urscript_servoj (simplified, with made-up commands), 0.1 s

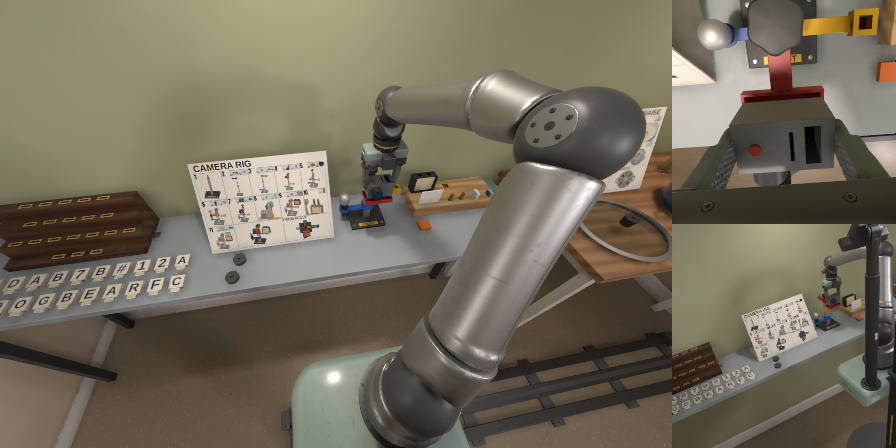R joints 51 32 58 97 -29 67 13, 540 -83 243, 0 0 -100, 1 -100 0, 75. Torso joints 532. Base. Camera 9 137 720, 64 -11 -76, -17 -99 0
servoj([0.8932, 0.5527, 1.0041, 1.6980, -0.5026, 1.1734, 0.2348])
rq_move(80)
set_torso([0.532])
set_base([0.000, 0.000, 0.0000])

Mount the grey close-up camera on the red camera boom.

servoj([0.8818, 0.5636, 0.9937, 1.6920, -0.5056, 1.1772, 0.2446])
rq_move(103)
